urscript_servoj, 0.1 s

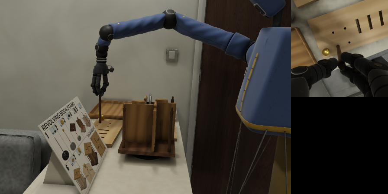R joints 112 16 -123 69 -68 30 74, 961 -111 214, 1 6 -100, 34 94 6, 4, tips 0 -14 177, 15 11 179, -15 12 179. Torso joints 654. Base. Camera 460 1403 581, 14 -96 -24, -99 -16 4
servoj([1.9495, 0.2781, -2.1502, 1.2121, -1.1953, 0.5227, 1.2838])
rq_move(249)
set_thumb([0.000, -0.014, 0.177])
set_index([0.015, 0.011, 0.179])
set_middle([-0.015, 0.012, 0.179])
set_torso([0.654])
set_base([0.000, 0.000, 0.0000])

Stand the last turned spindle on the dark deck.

servoj([1.9491, 0.2790, -2.1496, 1.2146, -1.1948, 0.5212, 1.2853])
rq_move(255)
set_thumb([0.000, -0.007, 0.173])
set_index([0.015, 0.006, 0.175])
set_middle([-0.015, 0.007, 0.176])
